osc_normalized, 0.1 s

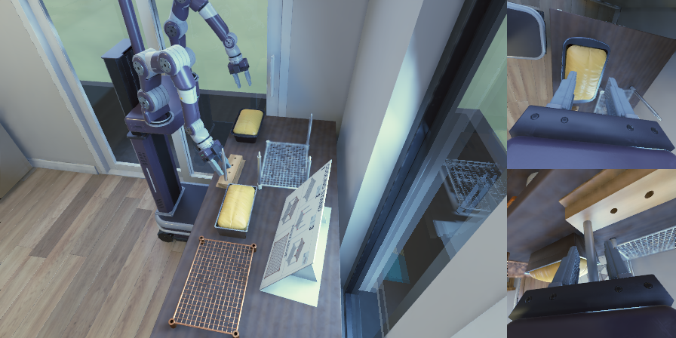R 387 -338 952, 56 -25 -79, 41 91 0, 42. L 385 159 1094, 29 -7 -96, 96 2 29, 49. Base. Camera 691 -1231 1851, -14 71 -69, 98 17 -2

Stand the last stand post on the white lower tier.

[-0.002, -0.002, -0.001, -0.005, -0.004, 0.000, 0.95, 0.000, 0.000, 0.000, 0.000, 0.000, 0.000, -0.04, 0.000, 0.000, 0.000]
